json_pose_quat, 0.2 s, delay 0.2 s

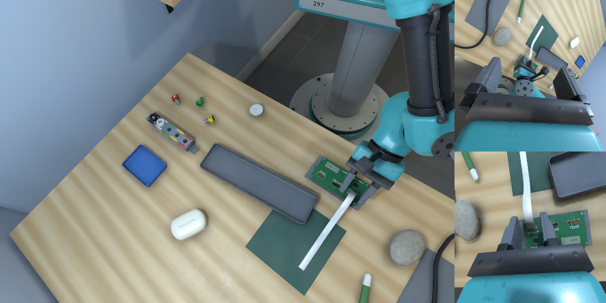R 645 109 756, 69 -15 -71, -20 -98 1, 34. L 641 226 1011, 50 -24 -83, 21 -90 39, 94. Camera 885 28 1394, -29 -32 -90, -46 87 -16
{"right": {"position": [0.645, 0.109, 0.756], "rotation": [0.042, 0.919, -0.092, 0.381], "gripper": 0.034}, "left": {"position": [0.641, 0.226, 1.011], "rotation": [0.167, 0.944, 0.156, 0.238], "gripper": 0.094}}

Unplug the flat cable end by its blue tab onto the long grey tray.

{"right": {"position": [0.646, 0.108, 0.754], "rotation": [0.041, 0.919, -0.093, 0.381], "gripper": 0.028}, "left": {"position": [0.640, 0.226, 1.011]}}
